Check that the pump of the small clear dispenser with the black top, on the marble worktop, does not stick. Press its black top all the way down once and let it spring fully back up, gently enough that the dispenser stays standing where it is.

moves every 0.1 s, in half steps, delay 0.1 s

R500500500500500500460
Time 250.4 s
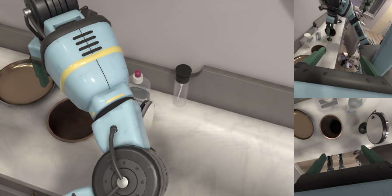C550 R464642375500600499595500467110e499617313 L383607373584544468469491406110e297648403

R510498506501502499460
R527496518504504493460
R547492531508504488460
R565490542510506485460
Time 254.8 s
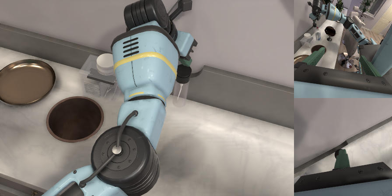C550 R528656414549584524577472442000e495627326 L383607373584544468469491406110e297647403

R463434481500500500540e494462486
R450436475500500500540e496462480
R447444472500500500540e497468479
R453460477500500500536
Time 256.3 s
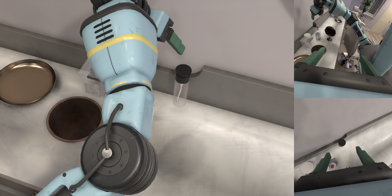C550 R514639407549584524576472442080e494617321 L383607373584544468469491406110e297648403

done
